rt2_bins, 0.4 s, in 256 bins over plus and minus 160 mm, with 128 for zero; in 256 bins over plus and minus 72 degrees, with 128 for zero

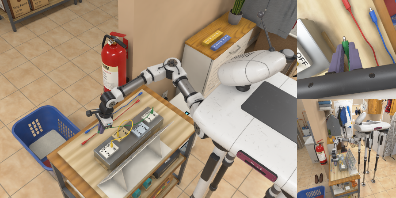R 703 243 895, 7 25 -97, 96 -29 -1, 12. Base. Camera -28 786 2175, 41 -52 -75, -74 -67 6

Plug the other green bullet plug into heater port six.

0 119 110 195 91 140 88 255 128 128 128
